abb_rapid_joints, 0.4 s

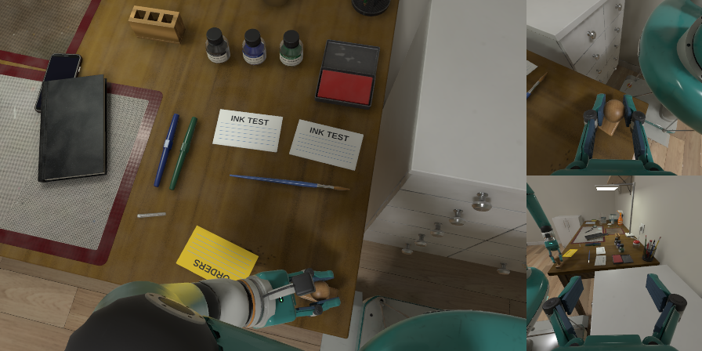R joints 15 30 99 62 76 48, 516 -117 236, 12 97 -19, 99 -12 3, 96. L joints 76 17 140 32 52 8, 200 304 27, 32 -72 -62, -91 -41 0, 29. Torso joints 468. Camera 141 346 716, 31 13 -94, 22 -97 -6
T_ROB_R: MoveAbsJ [14.8,30.0,99.4,61.9,75.6,48.1], vmax, fine, tool0;
T_ROB_R: g_MoveTo 96.0;
T_ROB_L: MoveAbsJ [76.4,17.1,139.8,32.1,52.0,7.5], vmax, fine, tool0;
T_ROB_L: g_MoveTo 28.6;
Set_torso [468.3];

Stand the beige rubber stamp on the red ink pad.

T_ROB_L: MoveAbsJ [68.0,10.8,137.7,35.1,56.9,17.0], vmax, fine, tool0;
T_ROB_L: g_MoveTo 19.5;
